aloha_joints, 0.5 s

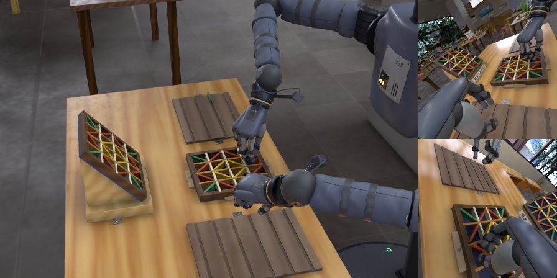R joints 95 45 -115 122 49 -40 53, 468 -80 40, 3 2 -100, 72 69 4, 10, tips 15 33 124, 23 58 125, 6 58 125, -10 43 56, -22 42 51. L joints 58 62 -63 98 112 -48 -32, 541 203 93, -1 -34 -94, -58 77 -27, 24, tips 15 -27 124, 24 -66 125, 6 -66 126, -10 -40 66, -21 -39 60. Torso joints 628. Base. Camera 832 1222 929, -16 -84 -53, -98 20 -3
[1.017, 1.074, -1.092, 1.703, 1.948, -0.833, -0.567, 0.25, 0.015, -0.027, 0.124, 0.024, -0.066, 0.125, 0.006, -0.066, 0.126, -0.010, -0.040, 0.066, -0.021, -0.039, 0.060, 1.659, 0.788, -2.012, 2.126, 0.852, -0.706, 0.927, 0.10, 0.015, 0.033, 0.124, 0.023, 0.058, 0.125, 0.006, 0.058, 0.125, -0.010, 0.043, 0.056, -0.022, 0.042, 0.051, 0.628, 0.000, 0.000, 0.000]

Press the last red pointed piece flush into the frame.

[1.015, 1.074, -1.092, 1.703, 1.948, -0.832, -0.569, 0.25, 0.015, -0.028, 0.124, 0.024, -0.066, 0.125, 0.006, -0.066, 0.126, -0.010, -0.040, 0.066, -0.021, -0.039, 0.060, 1.714, 0.767, -2.028, 2.115, 0.943, -0.728, 0.916, 0.12, 0.015, 0.034, 0.124, 0.024, 0.060, 0.125, 0.007, 0.060, 0.125, -0.010, 0.039, 0.064, -0.022, 0.039, 0.059, 0.629, 0.000, 0.000, 0.000]
